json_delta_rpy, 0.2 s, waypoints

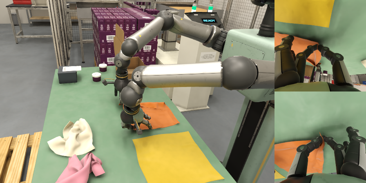R 650 -196 29, 0 -6 -100, -11 -99 6, 0, tips 0 -1 143, 23 77 145, 0 10 149, -23 77 145. L 647 19 28, -14 -40 -91, 99 -1 -14, 0, tips 0 1 144, 23 -77 145, 0 -10 148, -23 -86 142. Base. Camera 836 689 587, -26 -84 -48, -96 27 4

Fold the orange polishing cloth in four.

{"right": {"position": {"x": 1.5, "y": -1.1, "z": 0.1}, "thumb": {"thumb_x": 0.0, "thumb_y": 2.0, "thumb_z": -4.0}, "index": {"index_x": 0.0, "index_y": 12.0, "index_z": -6.0}, "middle": {"middle_x": 0.0, "middle_y": -21.0, "middle_z": -14.0}, "ring": {"ring_x": 0.0, "ring_y": 12.0, "ring_z": -6.0}}, "left": {"position": {"x": 1.5, "y": 0.6, "z": 1.1}, "thumb": {"thumb_x": 0.0, "thumb_y": -3.0, "thumb_z": -5.0}, "index": {"index_x": 0.0, "index_y": -12.0, "index_z": -6.0}, "middle": {"middle_x": 0.0, "middle_y": 20.0, "middle_z": -12.0}, "ring": {"ring_x": 0.0, "ring_y": -4.0, "ring_z": -3.0}}, "base": {"forward": 0.1, "left": 0.0, "turn_left": 0.0}}
